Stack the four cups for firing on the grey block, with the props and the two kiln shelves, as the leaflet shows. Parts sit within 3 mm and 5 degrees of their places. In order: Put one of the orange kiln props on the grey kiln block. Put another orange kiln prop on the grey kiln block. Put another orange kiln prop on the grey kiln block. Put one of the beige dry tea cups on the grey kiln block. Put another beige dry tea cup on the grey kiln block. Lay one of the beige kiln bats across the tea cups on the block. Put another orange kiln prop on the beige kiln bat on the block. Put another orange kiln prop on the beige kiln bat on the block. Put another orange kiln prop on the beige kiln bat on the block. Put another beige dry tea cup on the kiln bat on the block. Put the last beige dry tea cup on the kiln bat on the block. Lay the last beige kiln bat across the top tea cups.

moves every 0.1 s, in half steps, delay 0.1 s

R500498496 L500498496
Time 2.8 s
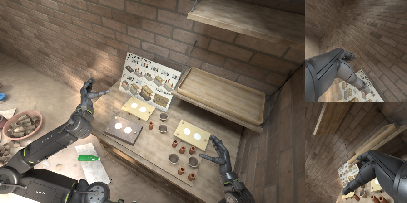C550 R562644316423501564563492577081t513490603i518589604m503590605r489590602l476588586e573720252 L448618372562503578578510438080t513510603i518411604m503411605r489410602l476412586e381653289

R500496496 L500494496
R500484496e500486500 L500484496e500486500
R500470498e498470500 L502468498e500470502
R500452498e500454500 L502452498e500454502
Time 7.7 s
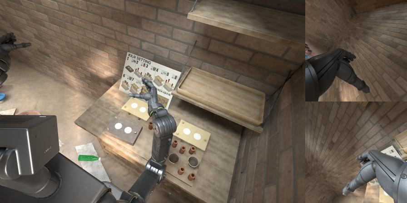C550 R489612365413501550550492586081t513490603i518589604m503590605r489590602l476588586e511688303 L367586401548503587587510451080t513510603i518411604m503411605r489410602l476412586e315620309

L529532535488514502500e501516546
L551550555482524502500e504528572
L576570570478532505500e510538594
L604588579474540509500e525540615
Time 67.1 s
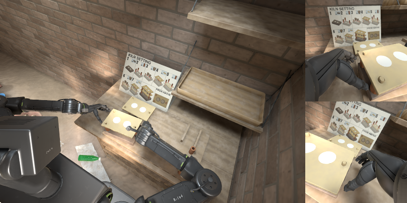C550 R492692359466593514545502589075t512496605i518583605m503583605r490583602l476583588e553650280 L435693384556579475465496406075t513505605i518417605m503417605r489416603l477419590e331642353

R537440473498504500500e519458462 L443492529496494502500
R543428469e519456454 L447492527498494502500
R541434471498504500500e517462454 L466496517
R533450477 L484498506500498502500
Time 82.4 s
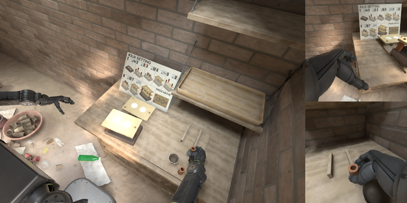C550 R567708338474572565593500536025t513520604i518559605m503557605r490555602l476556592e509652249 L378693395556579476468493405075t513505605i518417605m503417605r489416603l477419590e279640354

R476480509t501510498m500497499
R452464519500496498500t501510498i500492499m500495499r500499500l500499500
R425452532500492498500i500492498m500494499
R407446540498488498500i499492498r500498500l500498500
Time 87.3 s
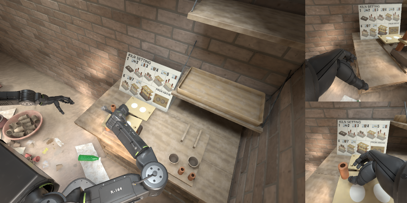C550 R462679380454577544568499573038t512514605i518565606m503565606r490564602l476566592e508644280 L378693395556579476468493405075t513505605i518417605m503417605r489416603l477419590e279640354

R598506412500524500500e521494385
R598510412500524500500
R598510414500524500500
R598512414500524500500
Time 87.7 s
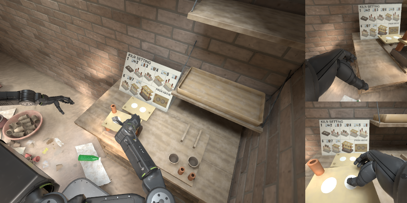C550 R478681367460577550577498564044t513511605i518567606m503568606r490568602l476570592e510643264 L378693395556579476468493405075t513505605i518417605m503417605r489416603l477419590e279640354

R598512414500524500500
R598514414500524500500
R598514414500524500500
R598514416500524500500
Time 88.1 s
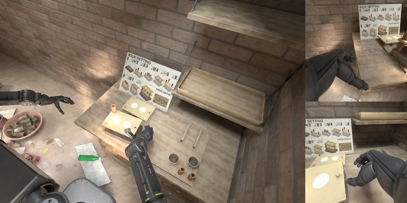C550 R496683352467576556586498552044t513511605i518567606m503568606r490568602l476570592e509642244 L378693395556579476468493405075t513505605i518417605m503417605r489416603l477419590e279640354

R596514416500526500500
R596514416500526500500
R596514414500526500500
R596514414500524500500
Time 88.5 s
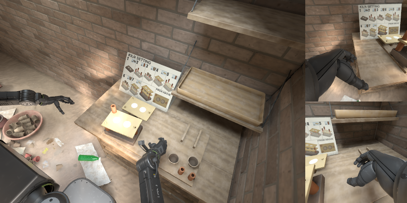C550 R514686337476576561593499538044t513511605i518567606m503568606r490568602l476570592e504640229 L378693395556579476468493405075t513505605i518417605m503417605r489416603l477419590e279640355

R598516416500524500500
R596516416500524500500e473492453
R596518416500524500500e477494461
R596518416500524500500e479498467
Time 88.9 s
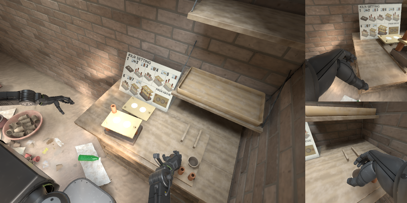C550 R532689322485576564597499524044t513511605i518567606m503568606r490568602l476570592e499637219 L378693395556579476468493405075t513505605i518417605m503417605r489416603l477419590e279640355

R596518416500526500500
R596520418500526500500
R592522420500524500500
R578524432500518500500
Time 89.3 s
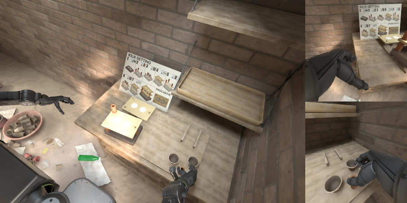C550 R550693307494575566600500509044t513511605i518567606m503568606r490568602l476570592e496636214 L378692395556579476468493405075t513505605i518417605m503417605r489416603l477419590e279640355

R561522446
R535514469
hold
hold
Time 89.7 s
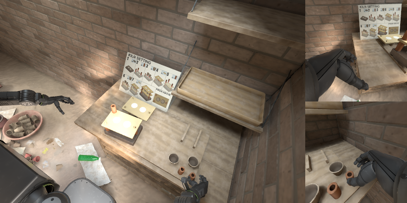C550 R560697298498575566600500503044t513511605i518567606m503568606r490568602l476570592e496636213 L378692395556579476468493405075t513505605i518417605m503417605r489416603l477419590e279640355

R498498500
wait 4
R496498502
hold
hold
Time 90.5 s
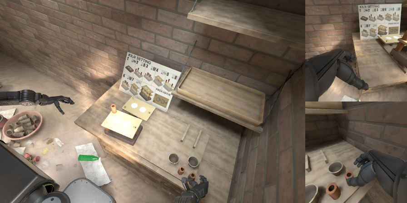C550 R560697298498575566600500503044t513511605i518567606m503568606r490568602l476570592e496636213 L378692395556579476468493405075t513505605i518417605m503417605r489416603l477419590e279640355

hold
R496516512
R497534524
R497546526498502500500
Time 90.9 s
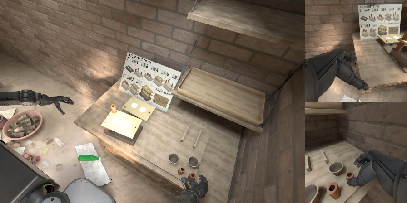C550 R560697299498575566600500503044t513511605i518567606m503568606r490568602l476570592e496636214 L378692395556579476468493405075t513505605i518417605m503417605r489416603l477419590e279640355

R498544520t500504500i500497500m500497500r500497500l501497500
R498538510t500509500i500491500m500491500r500491500l501492500
R496528504500500500500t500512500i500488500m500487500r500488500l500488500
R496516500t500504499i499498499m500499499r500494500l500493500
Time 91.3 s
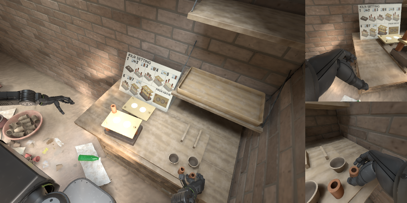C550 R560705303499576565600500502037t513515605i518564606m503565606r490565602l477567592e499639219 L378692395556579476468493405075t513505605i518417605m503417605r489416603l477419590e279640355

Rt500509498i499496499m500498499r500495500l500494500
Rt501513496i499493498m500497498
Rt501514497m500494499
Rt501509498r500496500l500497500
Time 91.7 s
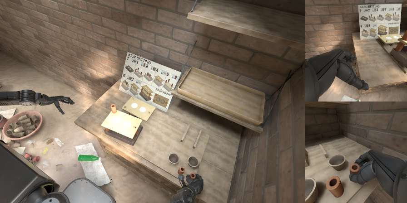C550 R560708303499576565600500502022t513524603i517558605m503559605r490556602l477558592e500640219 L378692395556579476468493405075t513505605i518417605m503417605r489416603l477419590e279640355

hold
hold
R498494498
R498468500
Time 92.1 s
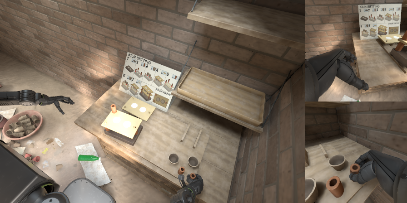C550 R560708303499576565600500502021t513524604i517557605m503558605r490553602l477555592e500640219 L378692395556579476468493405075t513505605i518417605m503417605r489416603l477419590e279640355

R498438500500498500500t500510497l500499500
R494406504500490498500t500511497
R488386506500482498500i500493498
R472380517500476498500e481478474
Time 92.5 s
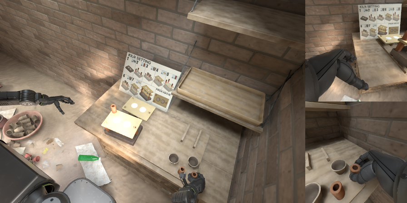C550 R560699303498576565600500504020t513525604i517557605m503558605r490552602l477554592e498637217 L378692395556579476468493405075t513505605i518417605m503417605r489416603l477419590e279640355

R453388527500474498500e481486476
R431406540500474498500
R413426548498474498500
R401446556498474500500
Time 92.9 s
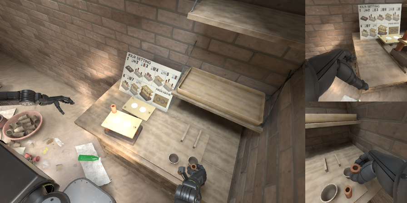C550 R552679307489576564598499518020t512524604i517557605m503558605r490552602l477554592e495634212 L378693395556579476468493405075t513505605i518417605m503417605r489416603l477419590e279640355

R395462559498472500500
R392474563500472500500
R390482563500472500500
R388488565500474500500
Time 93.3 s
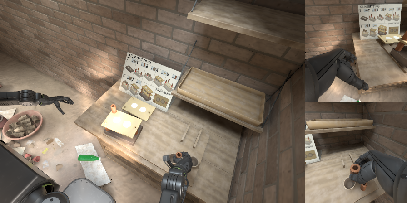C550 R534671317480577560594498534020t512524604i517557605m503558605r490552602l477554592e495633212 L378692395556579476468493405075t513505605i518417605m503417605r489416603l477419590e279640355

R390492563498474500500
R388494563498474500500
R390496563498474498500
R390498563500474498500
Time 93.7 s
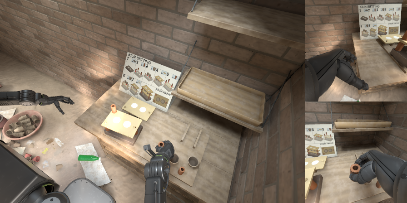C550 R514670329471578555588499548020t512524604i517557605m503558605r490552602l477554592e499635218 L378692395556579476468493405075t513505605i518417605m503417605r489416603l477419590e279640355

R390500563500474500500
R390500563500474500500
R390500563500474500500
R387502561500474500500e530520593
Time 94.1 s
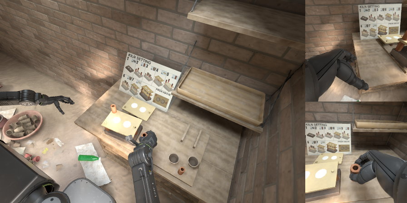C550 R494670340463579549579498561020t512524604i517557605m503558605r490552602l477554592e505638229 L378692395556579476468493405075t513505605i518417605m503417605r489416603l477419590e279640355

R389504561498474500500e527514601
R389506561498474498500
R389506561498474498500
R389506561500474498500
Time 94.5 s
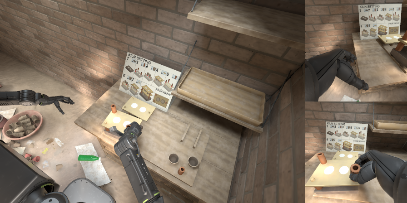C550 R474671351456580542568499573020t512524604i517556605m503558605r490552602l477554592e510642247 L378693395556579476468493405075t513505605i518417605m503417605r489416603l477419590e279640355

R389508561500474500500
R391512561500476500500t502511497i500494499m501495499
R395516557500478500500e481522615
R415522544500484500500e480518591
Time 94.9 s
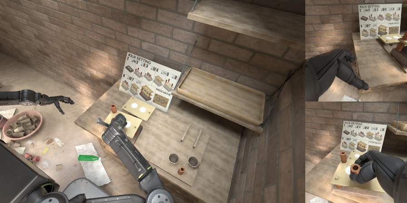C550 R455672362451580534556499583020t513525604i518557605m503558605r490552602l477554592e510646268 L378693395556579476468493405075t513505605i518417605m503417605r489416603l477419590e279640355

R441524529500490500500
R470518515
hold
R498502500
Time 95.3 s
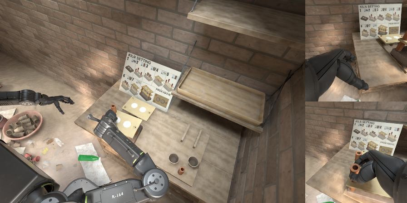C550 R442677369449581530549499587020t514525604i518557605m504558605r490552602l477554592e507649282 L378693395556579476468493405075t513505605i518417605m503417605r489416603l477419590e279640354

R500500498
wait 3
R500498496
R502498496
hold
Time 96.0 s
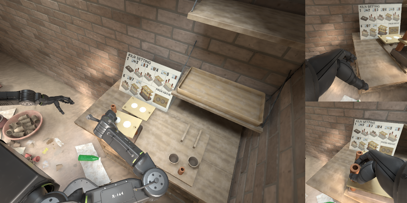C550 R442677369449580530549499587020t514525604i518557605m504558605r490552602l477554592e507650282 L378693395556579476468493405075t513505605i518417605m503417605r489416603l477419590e279640354

hold
hold
R496506496
R494512496
R494518496
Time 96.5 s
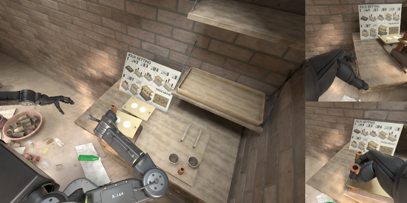C550 R442677369449580530549499587020t514525604i518557605m504558605r490552602l477554592e507650281 L378693395556579476468493405075t513505605i518417605m503417605r489416603l477419590e279640354

R496518496
hold
hold
R500500498
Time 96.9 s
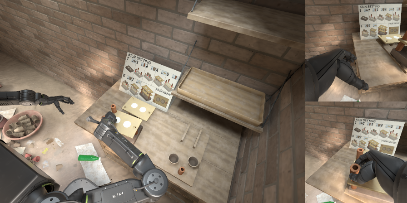C550 R441680368449580530549499587020t514525604i518557605m504558605r490552602l477554592e506652281 L378693395556579476468493405075t513505605i518417605m503417605r489416603l477419590e279640354

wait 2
Rt500505499i500496499m500498499
R500498498t499500500i500499500m500499500
Rt500499500i500501500m500501500r500501500l500501500
Rt500499500i500502500m500502500r500502500l500502500
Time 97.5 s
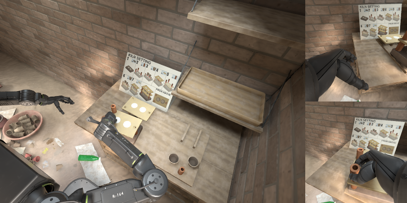C550 R441680368449580530549499587021t513524604i518557605m503558605r490552602l477554592e506652281 L378693395556579476468493405075t513505605i518417605m503417605r489416603l477419590e279640354

Rt500499500i500503500m500503500r500503500l500503500
R502498496t500498500i500503500m500503500r500504500l500504500
R520494486500502500500t500491500i500507500m500507500r500509500l500511500
R543492471500506500500t500496500i500501500m500501500r500507500l500507500
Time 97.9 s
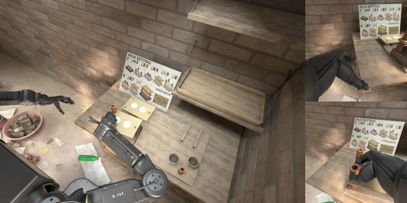C550 R442680368449580530549499587026t513522604i518560605m503561606r490555602l477557592e506652281 L378693395556579476468493405075t513505605i518417605m503417605r489416603l477419590e279640354

R571494454502516500500t499492500i500505500m500504500r500510500l500509500
R589500442502528500500t499494500i500504500m500503500r500507500l500506500
R600506433502534500500e513482388
R602510431502538502500
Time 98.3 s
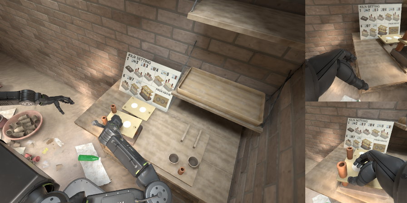C550 R453679362451580535556498583039t513514604i518565605m503566606r489566603l477568592e509650269 L378693395556579476468493405075t513505605i518417605m503417605r489416603l477419590e279640354

R602512431502538502500
R602514431500538502500
R604514433500538500500
R602514433500538500500
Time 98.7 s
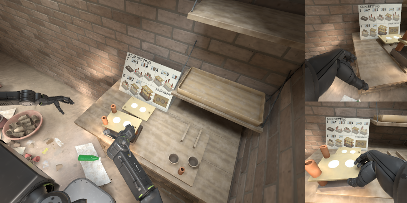C550 R472681350460579546574498567044t512511604i518567605m503568606r489568603l477569592e509647248 L378693395556579476468493405075t513505605i518417605m503417605r489416603l477419590e279640354

R602516433500538500500
R602516433500538500500
R602516433502538500500
R600518433502538500500
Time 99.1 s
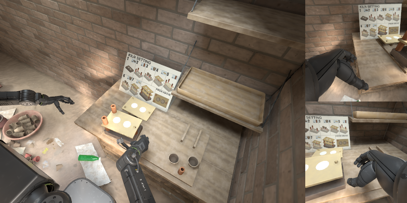C550 R491684339471578555588499548044t512511604i518567605m503568606r489568603l477569592e506642232 L378693395556579476468493405075t513505605i518417605m503417605r489416603l477419590e279640355

R600518433502538500500
R600518433500538500500
R600518433500538502500
R600518435500538502500e481490468
